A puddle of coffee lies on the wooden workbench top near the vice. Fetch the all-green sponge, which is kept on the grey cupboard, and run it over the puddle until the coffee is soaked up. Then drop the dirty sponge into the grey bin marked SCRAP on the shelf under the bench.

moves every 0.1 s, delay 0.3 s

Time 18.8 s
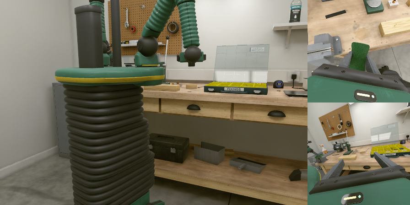C510 R555496573510507599599498490110e531417520 L424517709529588538567510426047e415403629

hold
hold
hold
hold
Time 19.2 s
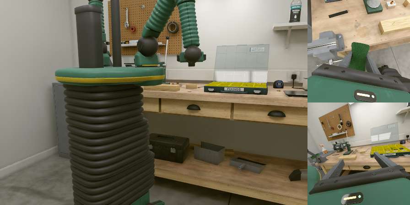C510 R555496573510507599599498490110e531417520 L418514705531587539567510426047e415402624

hold
L500499500
hold
hold
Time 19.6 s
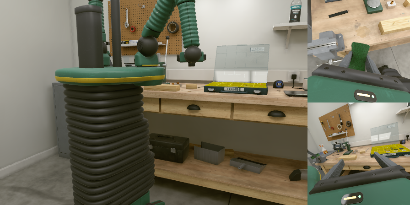C510 R555496573510507599599498490110e531417520 L418514705531587539567510426047e414402624

hold
B500498500
B502493501
B504485501
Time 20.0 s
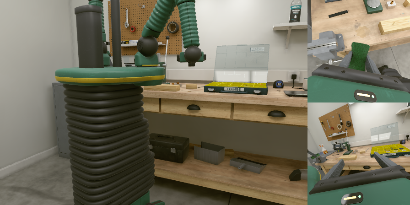C510 R555496573510507599599498490110e531417520 L418514705531587539567510426047e415402624

L503498499 B506476502
B507469502
B509462503
B511456504
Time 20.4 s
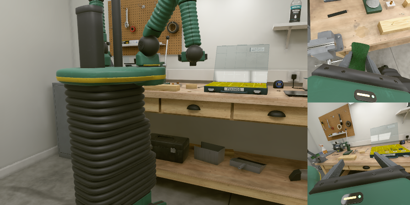C510 R557496573510507599599497490110e534417519 L420514704531587539567509426047e418402623

B513450504
B514446504
B515442504
B515438505
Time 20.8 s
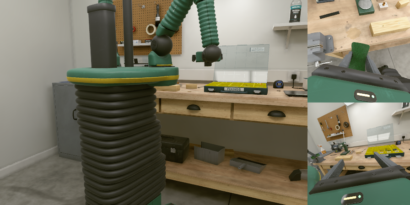C510 R576496566509507599600498491110e550417513 L437514696530587539568510427047e433402615

B516435505
B517434505
B517434505
B516434505
